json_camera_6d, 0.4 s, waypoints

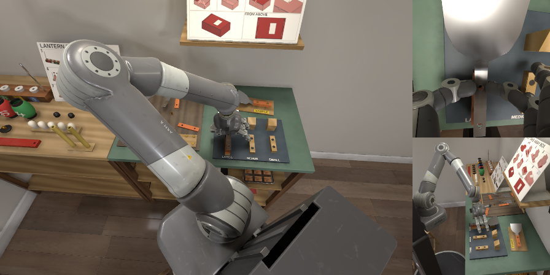R 105 -21 879, 14 41 90, 99 -3 -14, 14, tips 0 -20 158, 30 92 178, 0 17 161, -30 91 178. Base. Head -40 56. Camera 770, 0 -56 -83
{"arm": {"position": [0.105, -0.021, 0.879], "rotation": [0.036, -0.912, 0.409, 0.989, -0.026, -0.144], "gripper": 0.014, "thumb": [0.000, -0.020, 0.158], "index": [0.030, 0.092, 0.178], "middle": [0.000, 0.017, 0.161], "ring": [-0.030, 0.091, 0.178]}, "base": [0.000, 0.000, 0.000], "head": [-0.690, 0.974]}

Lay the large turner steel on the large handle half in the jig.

{"arm": {"position": [0.104, -0.021, 0.881], "rotation": [0.053, -0.911, 0.409, 0.988, -0.012, -0.154], "gripper": 0.000, "thumb": [0.000, -0.017, 0.156], "index": [0.030, 0.094, 0.177], "middle": [0.000, 0.010, 0.156], "ring": [-0.030, 0.093, 0.177]}, "base": [0.000, 0.000, 0.000], "head": [-0.690, 0.974]}
